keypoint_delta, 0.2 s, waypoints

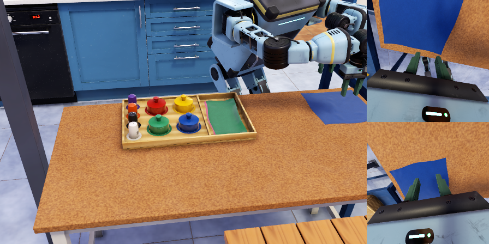R 644 702 1224, 0 100 0, -99 0 -14, 41. L 615 703 1422, 0 100 -1, -99 0 -13, 38. Base. Camera 838, 0 57 82, 100 0 0

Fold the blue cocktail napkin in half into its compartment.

R499501500501499500501499499 L499500500 B509519501
